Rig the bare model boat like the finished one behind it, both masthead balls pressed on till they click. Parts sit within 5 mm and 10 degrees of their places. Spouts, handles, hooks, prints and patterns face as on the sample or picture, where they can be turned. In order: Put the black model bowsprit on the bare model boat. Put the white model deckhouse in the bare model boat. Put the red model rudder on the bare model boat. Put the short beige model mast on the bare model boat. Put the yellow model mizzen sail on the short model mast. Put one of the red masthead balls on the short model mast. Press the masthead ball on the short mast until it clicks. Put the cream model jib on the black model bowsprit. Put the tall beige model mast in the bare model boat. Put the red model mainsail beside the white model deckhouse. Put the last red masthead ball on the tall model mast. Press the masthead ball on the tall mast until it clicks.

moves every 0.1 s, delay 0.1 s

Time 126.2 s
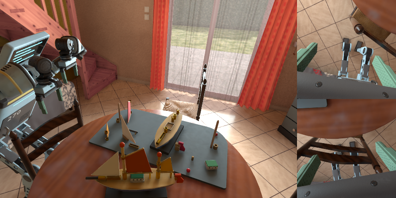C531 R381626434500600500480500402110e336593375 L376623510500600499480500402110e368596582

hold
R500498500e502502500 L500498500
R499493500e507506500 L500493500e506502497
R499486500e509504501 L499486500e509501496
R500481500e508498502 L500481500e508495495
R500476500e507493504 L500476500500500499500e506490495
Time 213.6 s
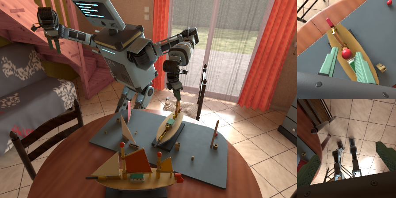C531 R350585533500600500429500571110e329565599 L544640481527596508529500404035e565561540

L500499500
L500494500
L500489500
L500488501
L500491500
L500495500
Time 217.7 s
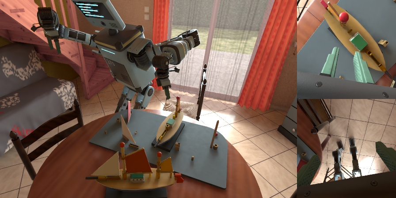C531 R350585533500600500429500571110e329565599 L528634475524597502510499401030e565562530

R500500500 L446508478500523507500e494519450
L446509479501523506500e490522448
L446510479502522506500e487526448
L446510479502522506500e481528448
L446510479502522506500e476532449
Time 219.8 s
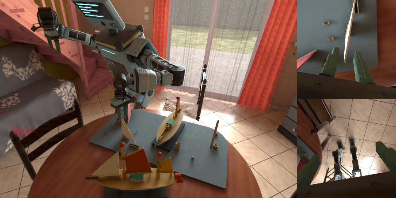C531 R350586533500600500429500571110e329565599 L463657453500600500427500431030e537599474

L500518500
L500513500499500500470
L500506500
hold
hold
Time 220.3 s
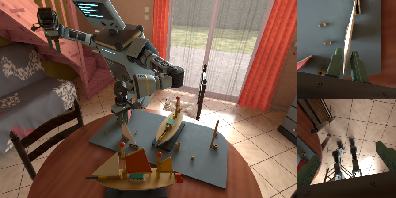C531 R350585533500600500429500571110e329565599 L463665453500600500427500431012e537601474

L500499500
L500493500
L501486500500501500500
L504477500500505500500
L510470499500511500500
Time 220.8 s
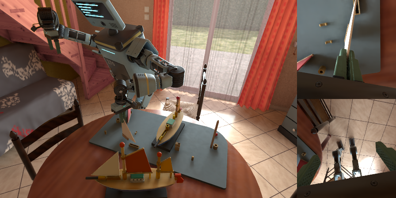C531 R350586533500600500429500571110e329565599 L463662453500600500427499432003e537600474

L525468496501519500500
L540470494501526500500
L551474493500530500500e530464533
L556479493500533500500
L559484492501535500500
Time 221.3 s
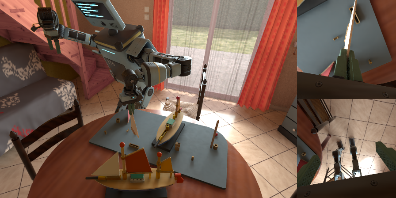C531 R350585533500600500429500571110e329565599 L479647450500600500407499464003e548586484

L559488492501535500500
L558489492500534500500
L556490493500532499500
L549493494500527499500e509494522
L539496495500521499500
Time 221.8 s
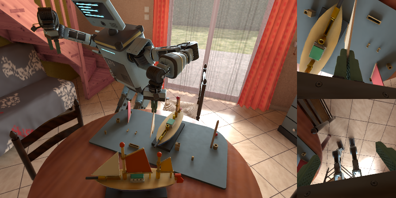C531 R350586533500600500429500571110e329565599 L510640444499600500403499525003e559573503

L527499496500514500500
L517501497500508500500
L508502498500504499500
hold
hold
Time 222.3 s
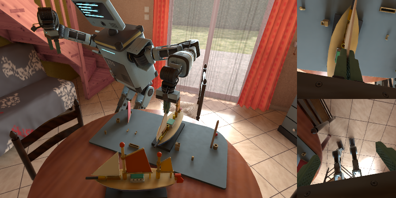C531 R350585533500600500429500571110e329565599 L523639442500600500412500547003e561572508

hold
L500504501500500501500
L499508501499500501500
L499510500
L500510499
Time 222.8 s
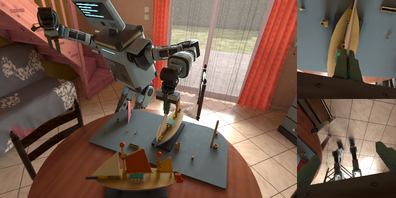C531 R350586533500600500429500571110e329565599 L523640442500600500412500547003e562572508

L500510500
L500510500
L500510500
L500509500
L500504500
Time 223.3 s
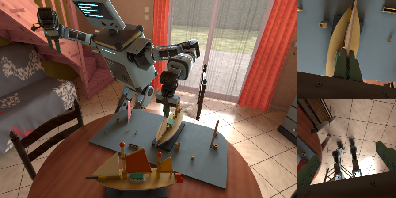C531 R350585534500600500429500571110e329565599 L523646442500600499412500547003e561573507

L500501500
hold
hold
hold
L500501500500500500521
hold
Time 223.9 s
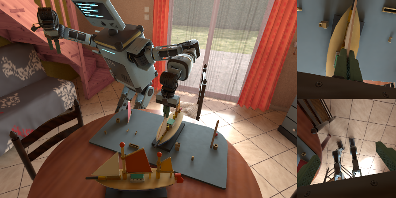C531 R350586534500600500429500571110e329565599 L523646442500600499412500547003e561573507

hold
hold
L500496500
L500491500
L500483500
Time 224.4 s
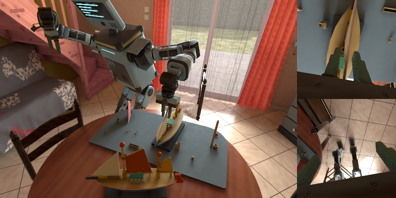C531 R350585533500600500429500571110e329565599 L523646442499600499412500547024e561573508

L500474500
L500468500e501498504
L500467500e501499503
L500472500
L500481500
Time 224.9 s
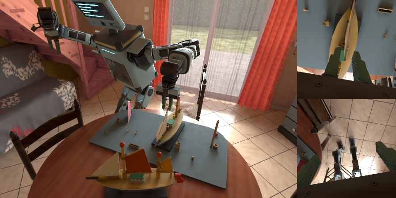C531 R350585533500600500429500571110e329565599 L523634442499600499412500547024e562571510

L500489500
hold
hold
hold
B500500504
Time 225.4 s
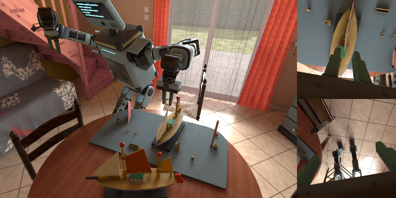C531 R350586533500600500429500571110e329565599 L523626442499600499412500547024e562570510

B500500514
B500500529
B500500544
B500500556
B500500565
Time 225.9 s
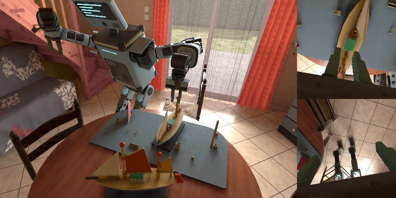C531 R357586523500600500423500563110e329565589 L539626450500600499407500538024e568570518

B500500570
B500500571
B500500569
B500500563
B500500553
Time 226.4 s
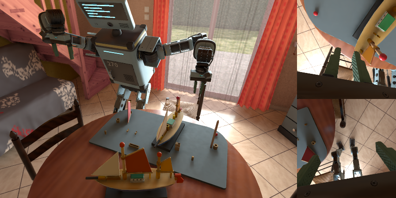C531 R379585501500600500409500541110e335565557 L574626476500600499401500513024e585570550

B500500541
B500500527
B500500512
hold
hold
